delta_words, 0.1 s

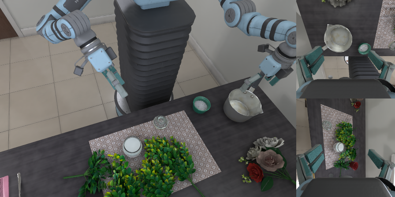R -53 486 338, 54 71 -44, 23 -63 -74, 120. L 444 526 412, 0 100 0, -93 0 -36, 120. Camera 1511, 5 84 54, 100 -6 0

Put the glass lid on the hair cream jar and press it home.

R right 40 down 49 near 12 tipaway 8 cw 15 tipright 13 L right 0 tipaway 0
